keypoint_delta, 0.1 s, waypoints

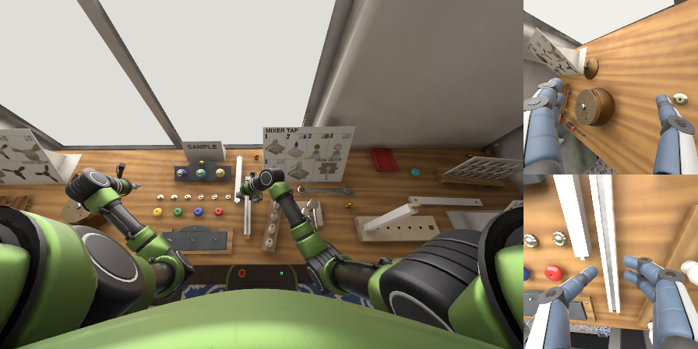R -58 833 316, -12 99 0, 99 12 2, 36, tips 0 -27 146, 12 26 147, -12 26 147. L -588 686 332, -62 63 46, 74 67 7, 126, tips 0 75 145, 12 -74 147, -12 -74 147. Base. Head 0 60. Camera 910, 0 88 47, 100 0 0

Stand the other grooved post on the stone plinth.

R495533500505501499496500499t500500500i500500500m500500500 L499500500 B500500500 E501500
